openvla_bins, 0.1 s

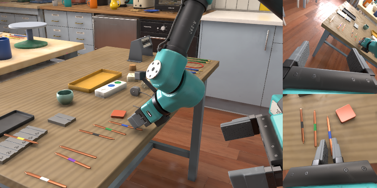R -15 78 807, -66 49 57, 45 -34 82, 14. L 155 100 461, -91 25 32, 11 -60 79, 94. Camera 1214, 1 -92 -39

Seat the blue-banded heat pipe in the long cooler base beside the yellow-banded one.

128 129 129 128 128 128 38 128 128 128 128 128 128 255
